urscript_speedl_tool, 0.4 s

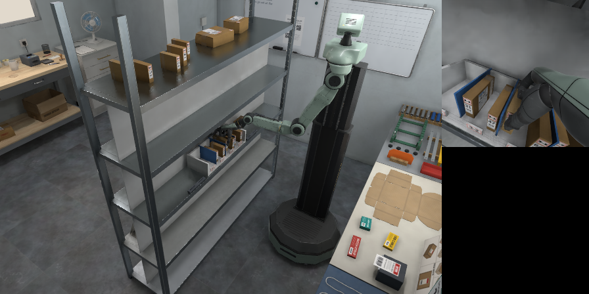R 20 1321 1910, -31 92 -25, -83 -14 53, 65, tips 13 10 152, 27 50 77, 5 139 148, -13 45 71. Base. Camera 1440, 0 58 81, 100 -1 0

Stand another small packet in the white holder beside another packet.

speedl(in_tool([-0.023, -0.006, 0.053, 0.00, 0.00, 0.00]), a=5)
rq_move(143)
set_thumb([0.000, 0.000, 0.000])
set_index([0.000, 0.000, 0.000])
set_middle([0.000, 0.000, 0.000])
set_ring([0.000, 0.000, 0.000])
set_base([0.000, 0.000, 0.000])
